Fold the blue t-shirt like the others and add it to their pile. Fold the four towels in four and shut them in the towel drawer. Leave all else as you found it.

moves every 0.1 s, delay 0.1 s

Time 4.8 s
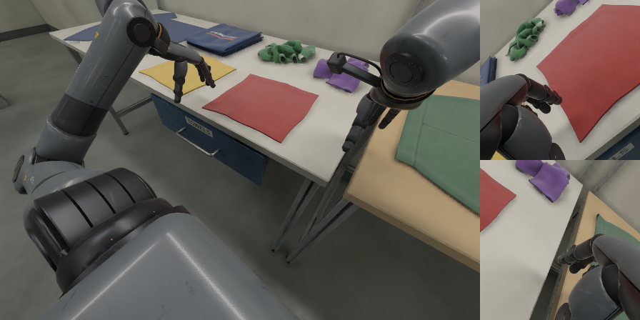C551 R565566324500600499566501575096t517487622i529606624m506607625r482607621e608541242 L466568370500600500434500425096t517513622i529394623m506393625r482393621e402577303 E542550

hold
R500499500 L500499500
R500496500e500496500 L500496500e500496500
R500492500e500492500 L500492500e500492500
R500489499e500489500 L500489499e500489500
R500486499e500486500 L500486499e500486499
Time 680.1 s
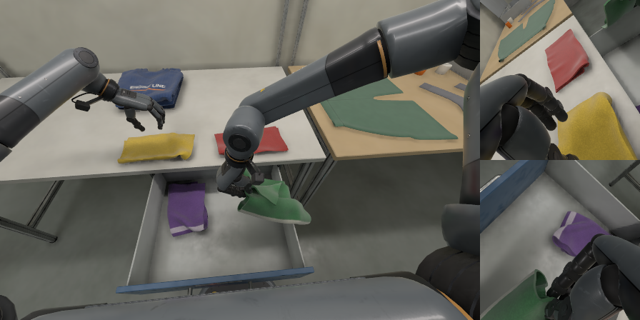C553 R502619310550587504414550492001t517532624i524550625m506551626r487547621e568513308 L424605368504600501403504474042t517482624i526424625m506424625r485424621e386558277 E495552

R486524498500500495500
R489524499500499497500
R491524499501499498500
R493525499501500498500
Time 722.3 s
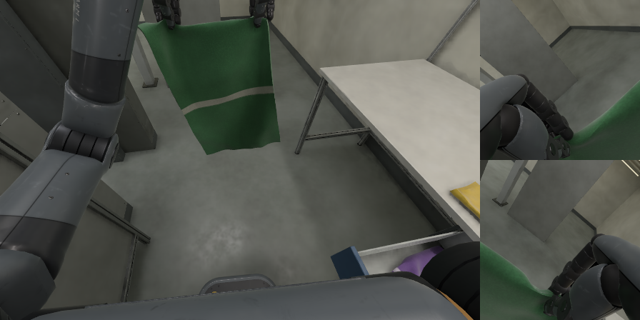C553 R511530372497598517482482597000t520535624i524552626m506550625r487548621e590498290 L464530368500598518500518402000t513464623i524450624m506448626r487453621e428563308 E495552

B565500498
B566500498
B568500499
B568500499
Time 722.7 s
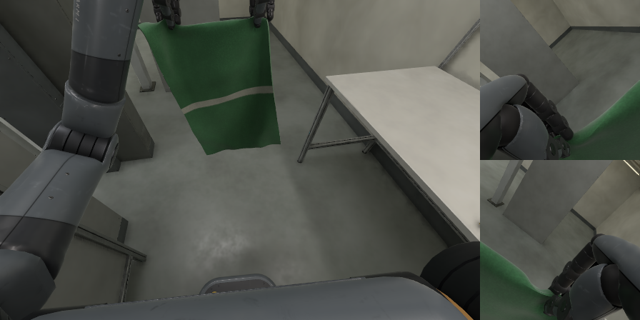C553 R511530372497598517482483597000t520535624i524552626m506550625r487548621e590497290 L464530368500598517500517402000t513464623i524450624m506448626r487453621e428563308 E495552

B568500499
B567500498
B565500499
B563500499
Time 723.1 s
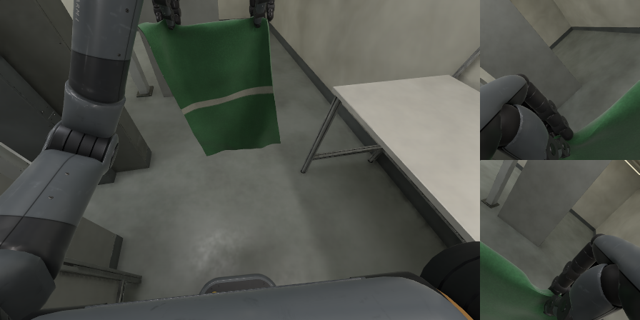C553 R511530372497599517482483597000t520535624i524552626m506550625r487548621e590497289 L464530368500598517500517402000t513464623i524450624m506448626r487453621e428563308 E495552

L500499499 B559500499
B556500499
B550500499
B545500499
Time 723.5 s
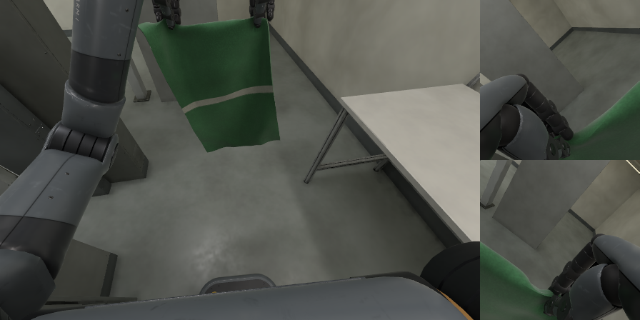C553 R511530372497599517482483597000t520535624i524552626m506550625r487548621e590497288 L464530368500599517500517401000t513464623i524450624m506448626r487453621e428563306 E495552

B540500499
B534500499
B528500499
B522500500
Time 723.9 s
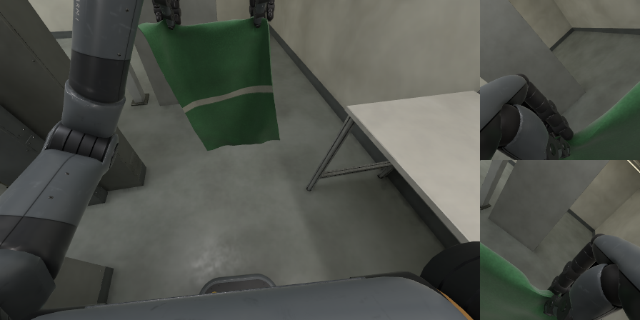C553 R511530372497599517482483597000t520535624i524552626m506550625r487548621e590497287 L464530368500599517500517401000t513464623i524450624m506448626r487453621e428563305 E495552

B514500500
B507500500
B503500498
B504500494
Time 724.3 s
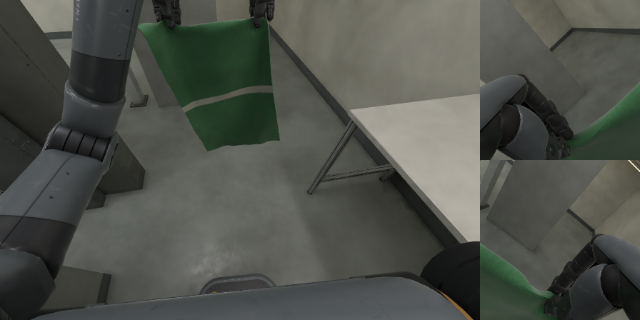C553 R511530372497599517482483597000t520535624i524552626m506550625r487548621e590497286 L464530368500599517500517401000t513464623i524450624m506448626r487453621e428563304 E495552

B509500486
B514499478
R502502504 L501502504 B518499470
L502501503 B523499464
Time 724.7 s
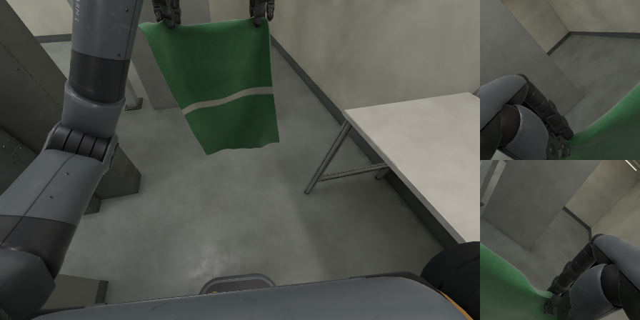C553 R511530372497598517482483597000t520535624i524552626m506550625r487548621e591497286 L464530368501598518500518402000t513464623i524450624m506448626r487453621e430563307 E495552

B528499459
B531498453
R501500501 B535498446
L502500501 B539498442
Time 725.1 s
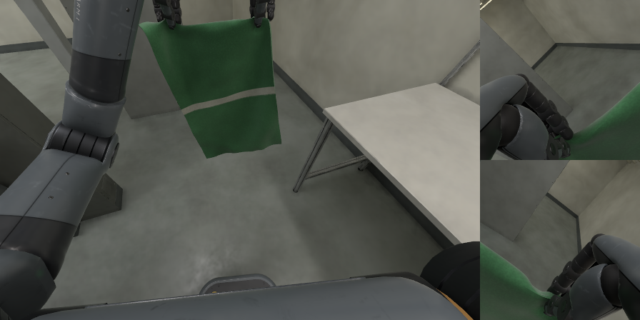C553 R511530372497598517482483597000t519535624i524552626m506550625r487548621e592498286 L464530368501598518500518402000t513464623i524450624m506448626r487453621e431563308 E495552

B542498439
R502501501500501500500 B544497433
B547497428
B549496425
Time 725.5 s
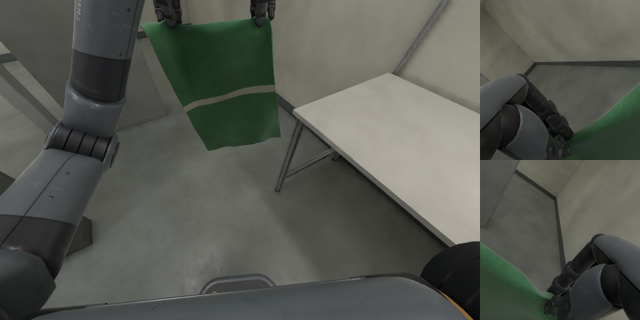C553 R511530372497598517483483597000t519535624i524552625m506551626r487548621e592498286 L464530368501598517500517402000t513464623i524450624m506448626r487453621e431562309 E495552

B552496422
B553496420
B554496421
B555495418
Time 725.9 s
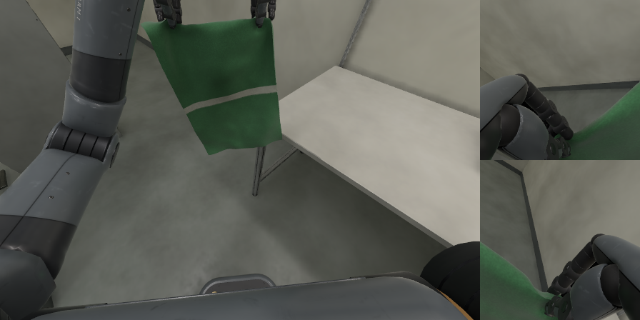C553 R511530372497598517483483597001t518535624i524552625m506551626r487548621e592498286 L464530368500599517500517401000t513464623i524450624m506448626r487453621e431562309 E495552

L501499499 B555495416
B554495419
B554495421
B553495421
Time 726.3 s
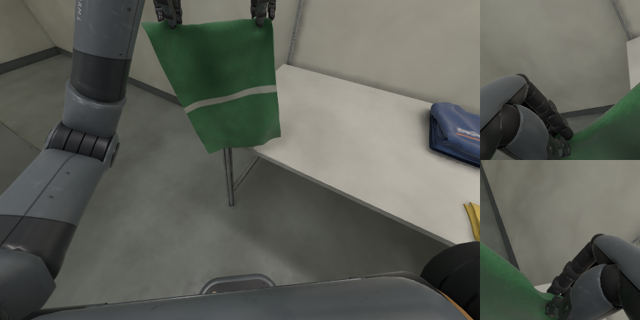C553 R511530372497598517483483597001t517535624i524552625m506552626r487548621e592498286 L465530368500598517500517401000t513464623i524450624m506448626r487453621e431562309 E495552

B552496423
L501500499 B549496428
B547496429
B545496432
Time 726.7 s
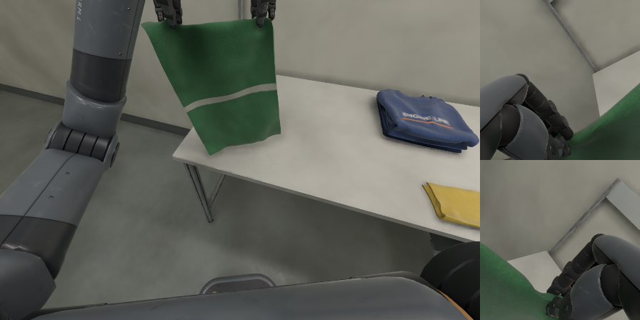C553 R511530372497598517483483597001t516535624i524552625m506552626r487548621e592498285 L465530368500599517500517401000t514463623i524450624m506448626r487453621e431562309 E495552

B542497438
B540497442
L499499499 B536497447
R500499499 L499499499 B532498454
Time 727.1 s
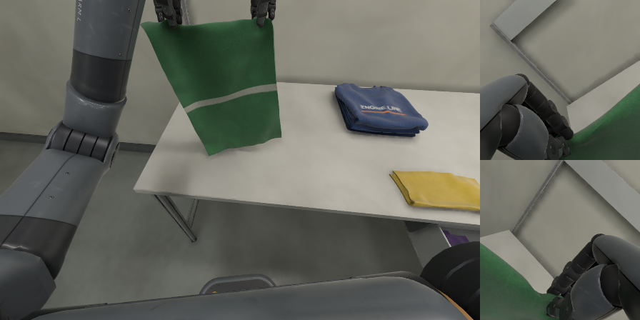C553 R511530372497598517483483597001t516535624i524552625m506553626r487548621e592498286 L465530368500599517500517401000t514463623i524450625m506448626r487453621e430562307 E495552

B528498461
R499498497 B523498467
B519498474
R499499498 L498499497 B515499481
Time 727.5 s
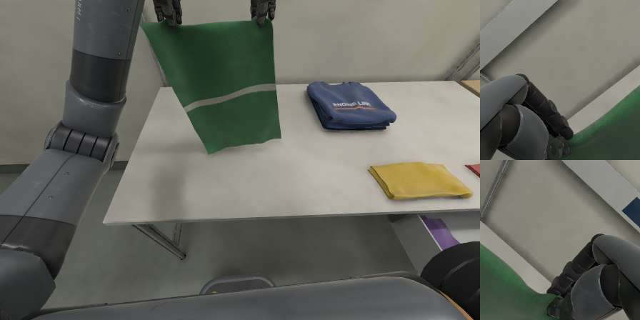C553 R511530372497598517483483597001t515535624i524551625m506553626r487548621e590497286 L464530368500599517500517401000t514463623i524450625m506448626r487453621e429562306 E495552

B510499488
R498499499t508543477 B506499493
L498499498
R500499498500499500500
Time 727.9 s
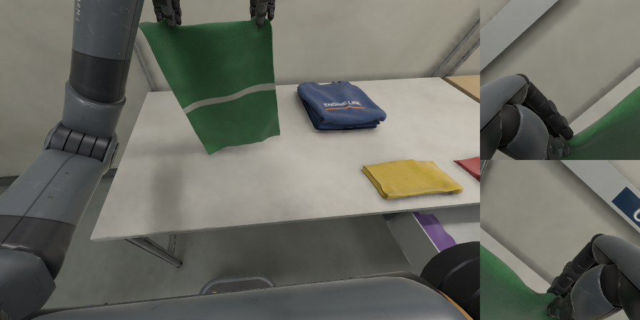C553 R510530372497598517483483597001t515535624i524551625m506553626r487548621e590497286 L464530368500598517500517402000t514463623i524450625m506448626r487453621e428563304 E495552

hold
R501499499500500500500
hold
hold
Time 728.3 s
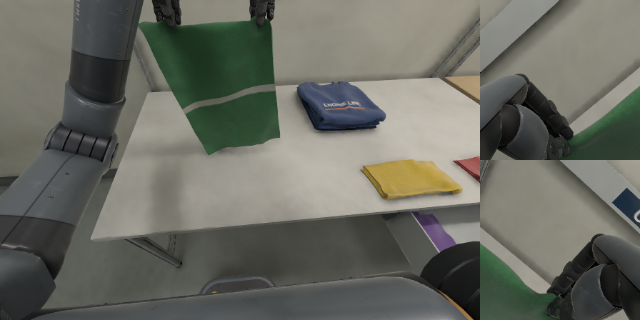C553 R511530372497598517483483597001t515535624i524551625m506553626r487548621e590498286 L464530368500598517500517402000t514463623i524450625m506448626r487453621e428563304 E495552

R500500500
hold
hold
B500500500
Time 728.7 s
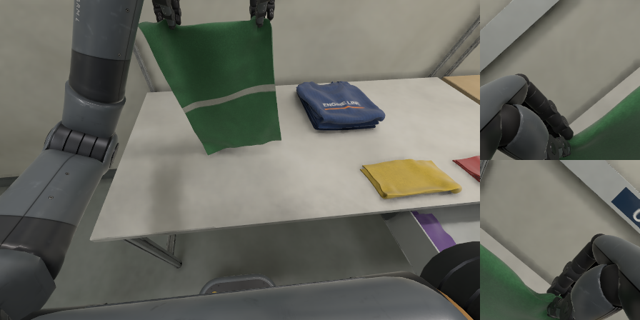C553 R511530372497598517483483597001t515535624i524551625m506553626r487548621e590498286 L464530368500598517500517402000t514463623i524450625m506448626r487453621e428563304 E495552

hold
hold
hold
hold
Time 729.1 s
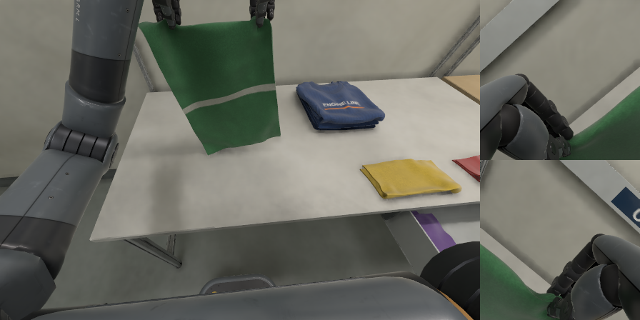C553 R511530372497598517483483597001t515535624i524551625m506553626r487548621e590498286 L464530368500598517500517402000t514463623i524450625m506448626r487453621e428563304 E495552

hold
hold
hold
hold
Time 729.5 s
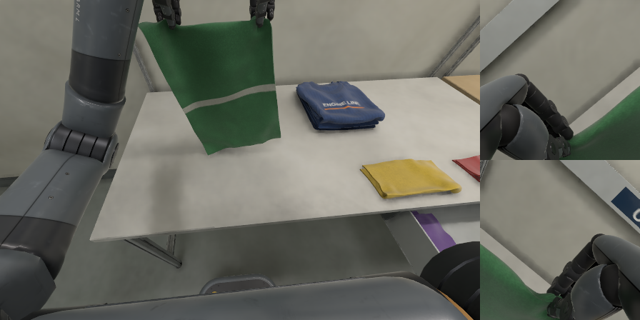C553 R511530372497598517483483597001t515535624i524551625m506553626r487548621e590498286 L464530368500598517500517402000t514463623i524450625m506448626r487453621e428563304 E495552

hold
hold
hold
hold
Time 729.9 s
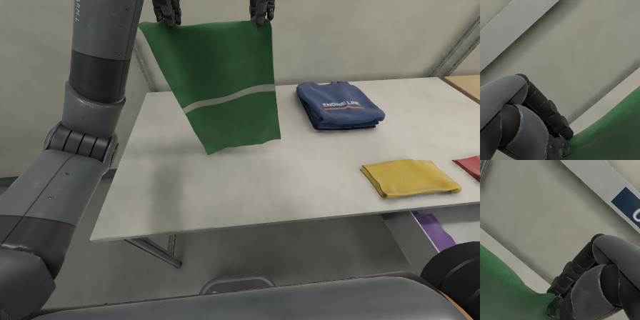C553 R511530372497598517483483597001t515535624i524551625m506553626r487548621e590498286 L464530368500598517500517402000t514463623i524450625m506448626r487453621e428563304 E495552

hold
hold
hold
hold
